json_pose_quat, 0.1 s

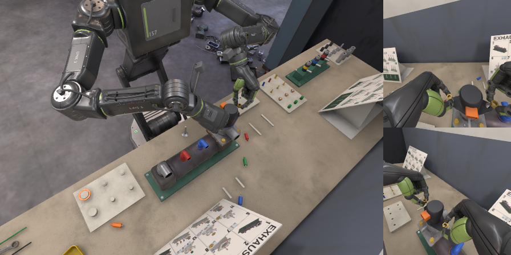R 518 -48 240, -22 39 -90, 88 48 -1, 2, tips 15 34 124, 16 58 125, 7 44 65, -10 42 57, -22 41 52. L 514 63 239, 22 -38 -90, -87 -48 0, 2, tips 15 -35 124, 16 -59 125, 7 -45 65, -10 -41 58, -22 -41 52. Base. Camera 769 -378 821, -40 35 -85, 58 81 6
{"right": {"position": [0.518, -0.048, 0.240], "rotation": [0.197, -0.496, -0.838, -0.113], "gripper": 0.002, "thumb": [0.015, 0.034, 0.124], "index": [0.016, 0.058, 0.125], "middle": [0.007, 0.044, 0.065], "ring": [-0.010, 0.042, 0.057], "little": [-0.022, 0.041, 0.052]}, "left": {"position": [0.514, 0.063, 0.239], "rotation": [0.111, 0.840, -0.495, 0.194], "gripper": 0.002, "thumb": [0.015, -0.035, 0.124], "index": [0.016, -0.059, 0.125], "middle": [0.007, -0.045, 0.065], "ring": [-0.010, -0.041, 0.058], "little": [-0.022, -0.041, 0.052]}, "base": [0.000, 0.000, 0.000]}

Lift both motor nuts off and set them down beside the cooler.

{"right": {"position": [0.490, -0.072, 0.249], "rotation": [0.192, -0.534, -0.814, -0.122], "gripper": 0.000, "thumb": [0.016, 0.039, 0.122], "index": [0.016, 0.054, 0.123], "middle": [0.006, 0.044, 0.065], "ring": [-0.010, 0.043, 0.057], "little": [-0.021, 0.041, 0.052]}, "left": {"position": [0.488, 0.081, 0.247], "rotation": [0.121, 0.816, -0.534, 0.188], "gripper": 0.000, "thumb": [0.016, -0.039, 0.123], "index": [0.017, -0.055, 0.123], "ring": [-0.010, -0.042, 0.058], "little": [-0.021, -0.041, 0.052]}}
